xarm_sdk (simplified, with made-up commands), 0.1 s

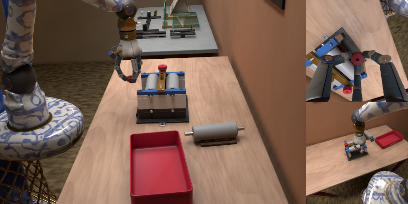R 367 237 147, -1 0 -100, -72 70 1, 28, tips 0 -22 146, 21 11 146, -17 11 146. Base. Camera 934 -811 627, -38 81 -44, 92 39 -6
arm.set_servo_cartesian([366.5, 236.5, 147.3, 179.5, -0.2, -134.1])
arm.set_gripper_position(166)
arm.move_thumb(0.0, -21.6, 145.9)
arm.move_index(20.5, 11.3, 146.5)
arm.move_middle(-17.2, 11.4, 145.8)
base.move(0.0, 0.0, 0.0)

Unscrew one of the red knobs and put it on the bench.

arm.set_servo_cartesian([332.0, 242.3, 130.1, 179.3, -0.9, -159.6])
arm.set_gripper_position(77)
arm.move_thumb(1.0, -15.5, 143.9)
arm.move_index(6.5, 4.3, 140.5)
arm.move_middle(-7.5, 7.7, 141.6)
